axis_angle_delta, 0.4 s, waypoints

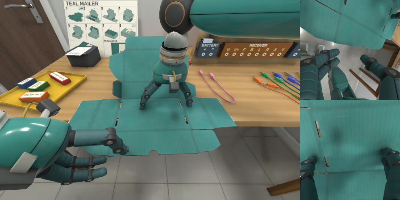R 453 -51 15, 1 1 -100, -2 100 1, 126, tips 0 -79 143, 12 76 145, -12 76 146. L 274 77 44, 18 -59 -79, 24 -75 61, 43, tips 0 31 145, 12 -30 146, -12 -30 147. Base. Head 0 42. Camera 190 0 267, 74 0 -67, 0 -100 0

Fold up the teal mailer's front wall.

right position: -0.1 -0.2 -1.0; rotation: -0.81 0.37 -0.46 0.1; thumb: 0.0 0.2 0.2; index: 0.0 0.0 0.0; middle: 0.0 0.0 0.0
left position: 0.2 -0.3 -1.1; rotation: 0.00 0.04 1.00 3.5; gripper: 4.4; thumb: 0.0 0.1 0.0; index: 0.0 0.0 0.0; middle: 0.0 0.0 0.0
base: 0.0 0.0 0.0
